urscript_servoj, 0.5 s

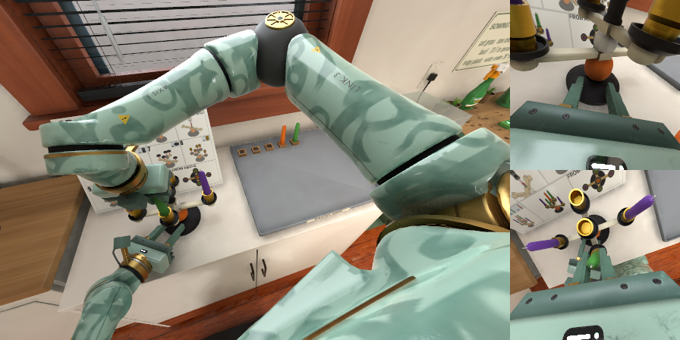R joints 113 10 -105 102 -125 100 -90, 472 -13 197, 26 -13 -96, -49 -87 -1, 17. L joints 18 20 -38 98 64 -29 149, 499 0 26, 57 -76 -30, -80 -60 0, 41. Torso joints 278. Base. Head -37 48. Camera 152 -47 552, 54 -40 -74, -60 -80 0
servoj([1.9793, 0.1666, -1.8247, 1.7789, -2.1881, 1.7506, -1.5644]) # right
rq_move(215) # right
servoj([0.3189, 0.3412, -0.6600, 1.7114, 1.1111, -0.5003, 2.6080]) # left
rq_move(160) # left
set_torso([0.278])
set_base([0.000, 0.000, 0.0000])
set_head([-0.6388, 0.8334])

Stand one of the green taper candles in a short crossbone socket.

servoj([1.9754, 0.1633, -1.8308, 1.7704, -2.1873, 1.7494, -1.5702]) # right
rq_move(166) # right
servoj([0.3199, 0.3344, -0.6598, 1.6982, 1.0989, -0.5171, 2.6192]) # left
rq_move(162) # left
set_base([0.000, 0.000, 0.0001])
set_head([-0.6375, 0.8338])
